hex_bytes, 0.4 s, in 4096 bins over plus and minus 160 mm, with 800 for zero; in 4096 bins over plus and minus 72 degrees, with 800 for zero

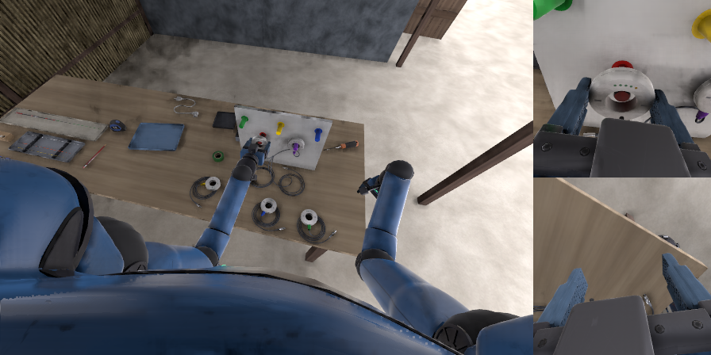R 430 776 354, 0 100 0, 45 0 -89, 94. L -31 691 590, 26 29 92, 96 -1 -27, 73. Base. Camera 902, 0 86 51, 100 0 0

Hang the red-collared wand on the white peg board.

80080080080080080000080F7F899580780780053B800800800
